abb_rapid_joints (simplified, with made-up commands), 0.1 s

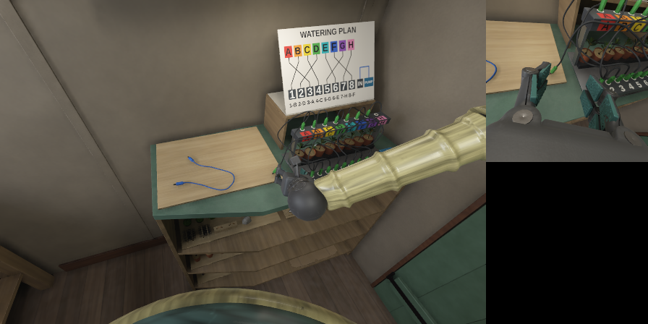R joints 115 30 48 139 23 76 128, 638 -43 987, 84 11 -53, 8 -99 -9, 65. Torso joints 668. Base. Camera 130 15 1519, 70 14 -70, 20 -98 0
MoveAbsJ [114.5,30.4,48.5,139.3,22.9,76.5,128.3], v10, fine, tool0;
g_MoveTo 65.3;
Set_torso [667.5];
Set_base [0.0,0.0,0.0];

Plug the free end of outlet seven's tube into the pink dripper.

MoveAbsJ [109.4,27.9,50.7,137.6,19.4,85.0,136.2], v300, fine, tool0;
g_MoveTo 65.4;
